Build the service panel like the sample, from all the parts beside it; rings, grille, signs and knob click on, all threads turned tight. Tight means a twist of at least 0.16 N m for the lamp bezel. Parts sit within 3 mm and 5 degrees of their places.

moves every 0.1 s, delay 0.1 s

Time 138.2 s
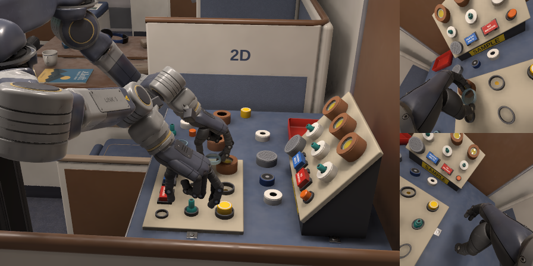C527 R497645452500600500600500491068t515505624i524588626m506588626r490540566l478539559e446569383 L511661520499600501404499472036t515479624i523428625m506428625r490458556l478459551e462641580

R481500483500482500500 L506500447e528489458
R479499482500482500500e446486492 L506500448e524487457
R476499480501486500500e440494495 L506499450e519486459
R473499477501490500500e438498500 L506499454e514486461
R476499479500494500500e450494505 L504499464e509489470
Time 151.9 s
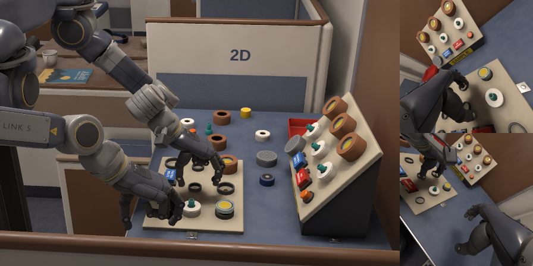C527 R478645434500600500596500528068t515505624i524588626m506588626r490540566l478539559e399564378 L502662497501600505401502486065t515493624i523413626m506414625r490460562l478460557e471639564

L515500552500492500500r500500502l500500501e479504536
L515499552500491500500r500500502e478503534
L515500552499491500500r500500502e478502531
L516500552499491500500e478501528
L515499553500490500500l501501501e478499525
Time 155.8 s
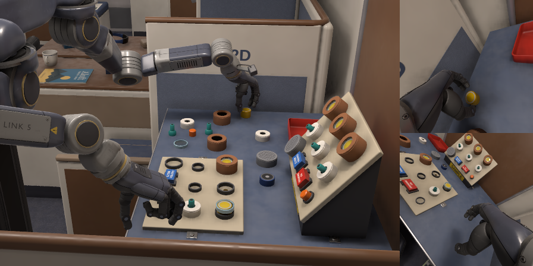C527 R478645435500600500596500527068t515505624i524588626m506588626r490540566l478539559e399564378 L541669621500600500430500428043t515482624i523423626m506424626r490460566l479461560e444631608

L499505500t500492500i500506500m500505500
L499501500t500498500i500505500m500505500
Li500502499m500502499
Lt501493498i500506498m500505498r500500498l500499498
Lt501485496i499508498m500507497r500500497l501500497
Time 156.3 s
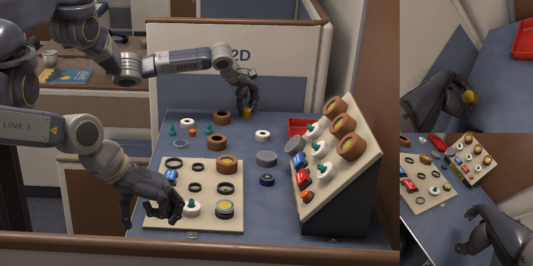C527 R478645435500600500596500527068t515505624i524588626m506588626r490540566l478539559e399564378 L541671621500600500430500428031t515477624i524432625m506432625r490460566l479461560e444632607

L499500500t501483496
L499498500t501483496i499508499m500508498r500500497l501500497
L499489499i499509498r500500497
L498478497l500500498
L497470486500501500500t502484496r500500497l500500498e504490507
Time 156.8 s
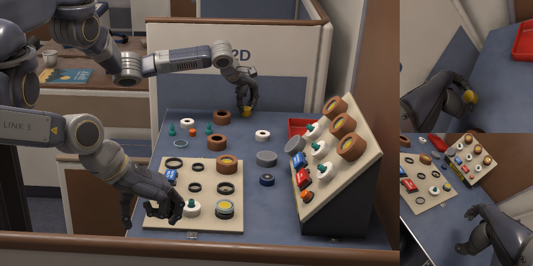C527 R478645435500600500596500527068t515505624i524588626m506588626r490540566l478539559e399564378 L541669621500600500430500428028t515475624i524433626m506433625r490460561l479461555e444631607

L494467473500502500500
L491475460500504500500r500499497l500499498
L490487450500506500500
L489495446500507501500e504506493
L489498446500508501500r499499498l500499498e505505493
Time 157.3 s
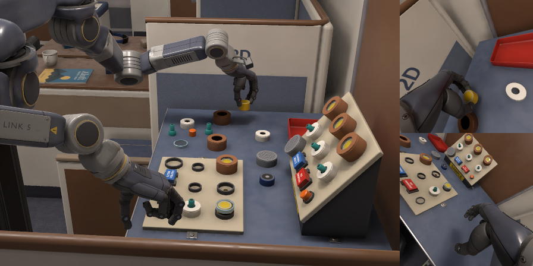C527 R478645435500600500596500527068t515505624i524588626m506588626r490540566l478539559e399564378 L537657601500600500425500434028t515476624i524433625m507433625r491459558l479460553e446631608

L489500446500508500500e506506491
L489500446499508500500e509507489
L488500445499508500500r500498499l500499499e512506488
L489499446500509500500e514504487
L489499446500509500500e516502486
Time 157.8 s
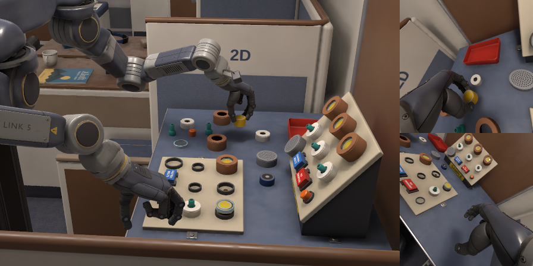C527 R478646435500600500596500527068t515505624i524588626m506588626r490540566l478539559e399564378 L531657571500600500416500446028t515476624i524433625m507433625r490458556l478458551e449634602

L489500446499508501500e519502484
L489500446499508501500e521501482
L489499446500509500500e522500480
L488499446500508500500e523499478
L488500446500508500500e524499475
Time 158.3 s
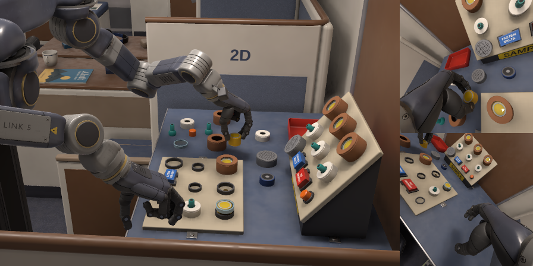C527 R478646434500600500596500528068t515505624i524588626m506588626r490540566l478539559e399564378 L525657541499600500408500460028t515476624i524433625m507433625r490457556l478458550e460635593

L489500446500508500500e524498472
L489500447499507500500e523497469
L490502449499505500500e520497467
L490506453500504500500e517497467
L492510465e509500476
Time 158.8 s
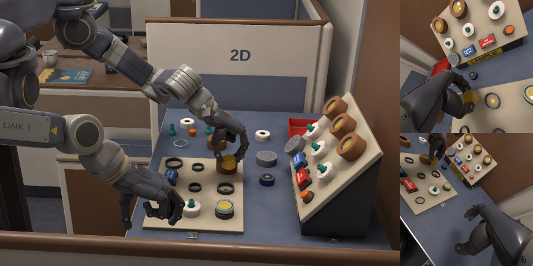C527 R478645434500600500596500528068t515505624i524588626m506588626r490540566l478539559e399564378 L520658512499600501404499472028t515476624i524433625m507433625r490457556l478458550e473633577

L495512480e502503486
L498511492e498504495
L499509499499500500500e497503500
hold
L499501502
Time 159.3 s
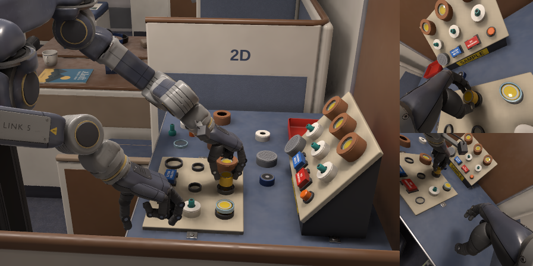C527 R478646434500600500596500528068t515505624i524588626m506588626r490540566l478539559e399564378 L518663504499600500404499473028t515476624i524433625m507433625r490457556l478458550e474634570

Lt503484496
hold
hold
hold
hold
